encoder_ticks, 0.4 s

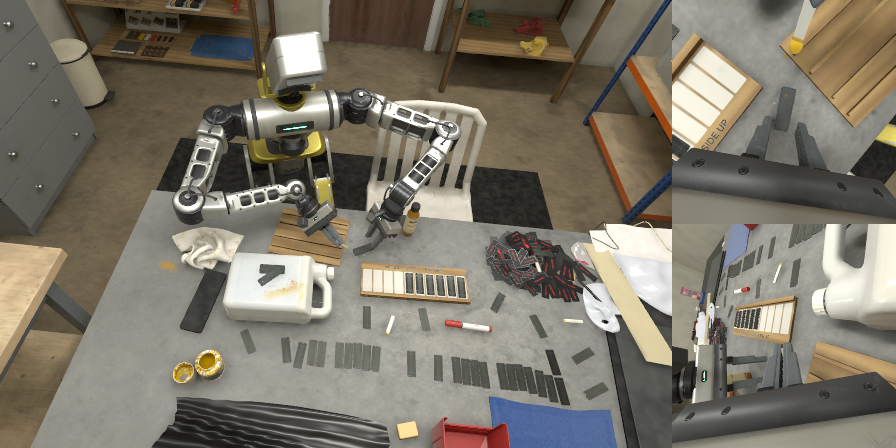R joints 82 25 -94 121 33 -61 116, 433 64 808, 58 52 -62, 11 -81 -57, 1. L joints 78 60 -84 113 -87 71 -32, 413 187 752, 5 -34 -94, -99 -13 0, 33. Torso joints 241. Base. Camera 1090 -158 1848, -56 18 -81, 25 97 4
2983,2338,975,3429,2425,1353,3364,1,2930,2736,1092,3331,1056,2854,1683,33,241,0,0,2048

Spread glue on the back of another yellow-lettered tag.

2892,2306,954,3407,2300,1361,3414,0,2930,2736,1092,3331,1056,2853,1682,33,241,0,0,2048
